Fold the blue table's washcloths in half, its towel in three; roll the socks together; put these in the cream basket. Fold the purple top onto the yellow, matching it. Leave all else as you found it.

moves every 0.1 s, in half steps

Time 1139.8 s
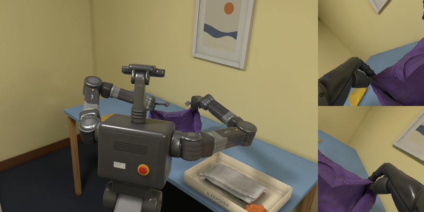C523 R557686675492588546483453587000t514543624i522551626m508552628r488547622l472549609e605666564 L494686667501588547498547412000t517458625i523448626m508450626r487453622l472451609e416637626

R502498462 L504498462e510492500 B516506501
R504498460 L504498460 B516507500
R504498462 L504498462 B516507499
R502498462 L502498462 B516506500
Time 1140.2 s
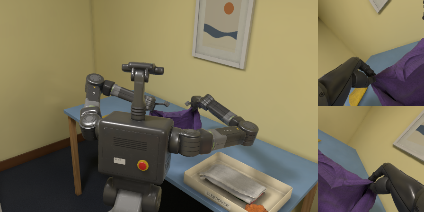C523 R557686675492588546483453587000t514543624i522551626m508552628r488547622l472549609e608667566 L494686667501588547498547412000t517458625i523448626m508450626r487453622l472451609e417636634

R502496464 L502498464 B515506500
R504498462 L504498462 B515506500
R502496462 L502498464 B515506500
R502498464 L502498464e516494500 B515506501
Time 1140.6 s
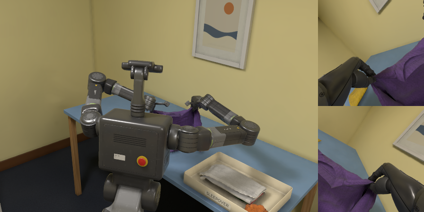C523 R558686675492588546483453587000t514543624i522551626m508552628r488547622l472549609e610667567 L494686667501588547498547412000t517458625i523448626m508450626r487453622l472451609e419636641

R500498466 L502498466e516494500 B514506500
R502498468 L502498468e516494500 B514505500
R502498468 L502498466e518496500 B513505500
R502496468 L502496468 B513505500
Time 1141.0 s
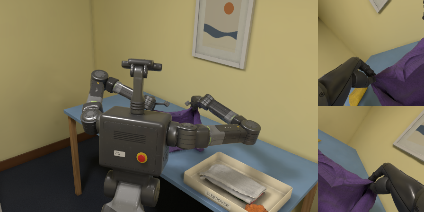C523 R557686675492588546483453587000t514543624i522551626m508552628r488547622l472549609e611666568 L494686667501588547498547412000t517458625i523448626m508450626r487453622l472451609e421635647

R500498468 L500498470 B512505500
R500496472 L500500472 B512505500
R502498474 L502500472 B511505500
R500498476 L502498474 B510504500
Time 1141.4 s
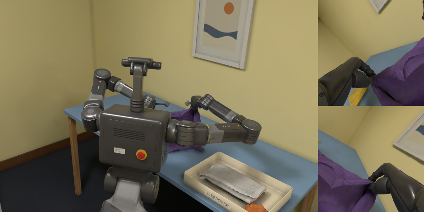C523 R557686675492588546483453587000t514543624i522551626m508552628r488547622l472549609e612666569 L494686667501588547498547412000t517458625i523448626m508450626r487453622l472451609e424635653

R500498476 L500496476 B510504500
R500496476 L500496478 B509504500
R500498480 L500498480 B508503500
R498498480 L500498482 B508503500
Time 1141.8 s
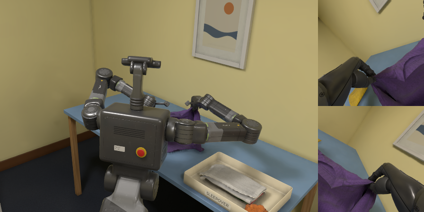C523 R557686675492588546483453587000t514543624i522551626m508552628r488547622l472549609e612666569 L494686667501588547498547412000t517458625i523448626m508450626r487453622l472451609e426635657

R500496482 L500498482 B507503500
R500496486 L500500486 B506502500
R498496488 L498498486 B505502500
R500498488 L498496488 B504502500
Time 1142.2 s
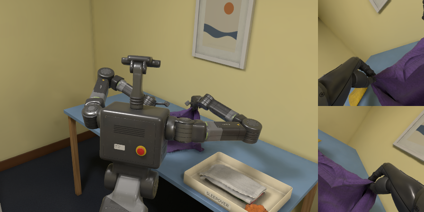C523 R557686675491588546483453587000t514543624i522551626m508552628r488547622l472549609e613665569 L494686667501588547498547412000t517458625i523448626m508450626r487453622l472451609e428635660

R498498490 L498498492 B503501500
L498498494 B502501500
R498496496 L500498494
L498498496
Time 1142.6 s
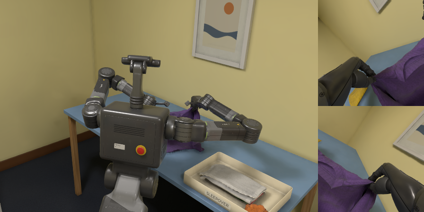C523 R557686675491588546483453587000t514543624i522551626m508552628r488547622l472549609e613665569 L494686667501588547498547412000t517458625i523448626m508450626r487453622l472451609e428636661

hold
R498498498
hold
hold
R498496498
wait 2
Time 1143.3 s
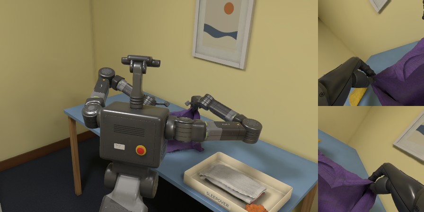C523 R557686675491588546483453587000t514543624i522551626m508552628r488547622l472549609e613665569 L494686667501588547498547412000t517458625i523448626m508450626r487453622l472451609e428636661

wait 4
R496498502 L498500500
R494508514496500500500 L496510512496500500500e492492498
R492520528494500498500 L494520526494500500500e482484496
R492526536492498498500 L492524536492500500500e480476492
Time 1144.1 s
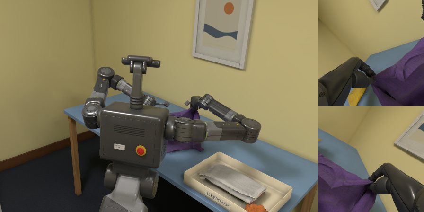C523 R557688677492589544483455588000t514543624i522551626m508552628r488547622l472549609e612666572 L494688669501589545498545411000t517458625i523448626m508450626r487453622l472451609e427634661

R492526536490498498500 L492526538490500500500e482478492
R492528534490500498500 L494528534490500500500e482492498
R492528536492500498500 L494526534490500500500
R492528536492500498500 L494526536492500498500
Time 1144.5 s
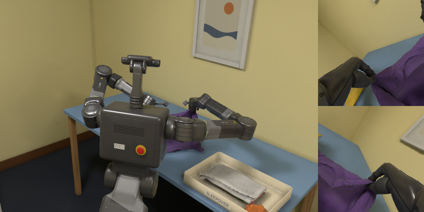C523 R556694685493592538482461590000t514543624i522551626m508552628r488547622l472549609e609668580 L493694677500592539498539408000t517458625i523448626m508450626r487453622l472451609e423632660

R492526536492500498500 L492526536492498498500
R492526536492500498500 L492528536492498500500
R494526536492500498500 L494526536490500500500
R494526536490500498500 L494528536490500500500
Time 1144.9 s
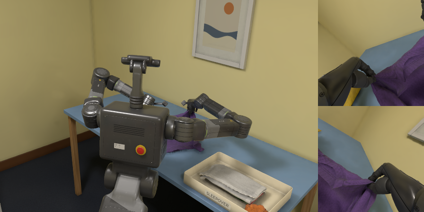C523 R555700692493594533482467592000t514543624i522551626m508552628r488547622l472549609e606669588 L492700684500594533499533406000t517458625i523447626m508450626r487453622l472451609e419637662

R492526536490500498500 L494526536490500500500
R492526536490500496500 L494528534490500500500
R492528534490500496500 L492528536490500500500
R494528536490500496500 L492528536490500500500
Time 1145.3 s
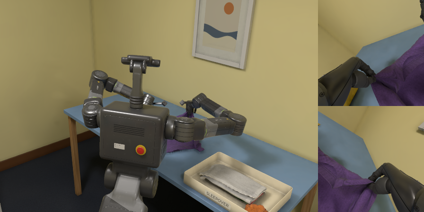C523 R554706699495597526481474595000t514543624i522551626m508552628r488547622l472549609e601670596 L491706691500597526499526403000t517458625i523447626m508450626r487453622l472451609e416641662

R494528536490500498500 L492530536490500498500
R494528536490500498500 L494528536490500498500
R494528536490500498500 L494528536490500500500
R494528536490500498500 L494526536490500500500
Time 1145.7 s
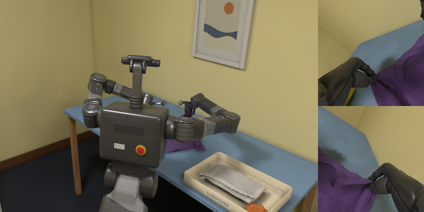C523 R553713707496598518481481596000t514543624i522551626m508552628r488547622l472549609e596672604 L490713699500598519499519402000t517458625i523447626m508450626r487453622l472451609e414645663

R494526536490500498500 L494528536490500500500
R492526536490500498500 L492528536488500500500
R492524536490500496500e458496544 L494524538488500500500i496519491
R494524538488500496500 L494524538488500500500
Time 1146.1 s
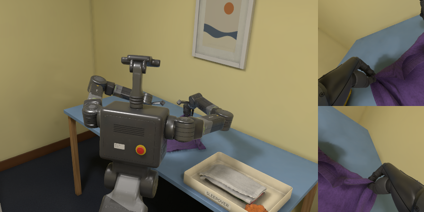C523 R552719714498599511480489597000t514543624i522551626m508552628r488547622l472549609e588672612 L489719706500599511499511401000t517458625i523447626m508450627r487453622l472451609e414649663

R494522540488500496500 L494522540488500500500
R494522540488500498500 L494522538488500498500
R494520540488500498500 L494522540488500498500
R494520542488500496500 L494520540488500500500e514512502
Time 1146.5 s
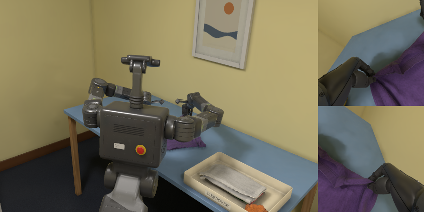C523 R551724722499600502480498598000t514543624i522551626m508552628r488547622l472549609e577672622 L488724714500600502499502400000t517458625i523447626m508450627r487453622l472451609e415653664

R494518538488500496500 L494518540490500500500
R494512524 L496510526494500500500
hold
hold
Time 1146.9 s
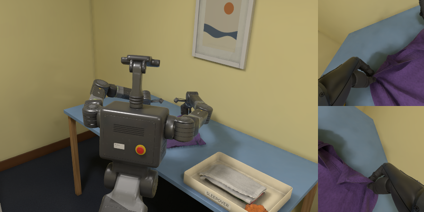C523 R550727728501600496480504598000t514543624i522551626m508553628r488547622l472549609e565672628 L487727720500600496499496400000t517458625i523447626m508450627r487453622l472451609e417654664

hold
hold
hold
hold
L500500500
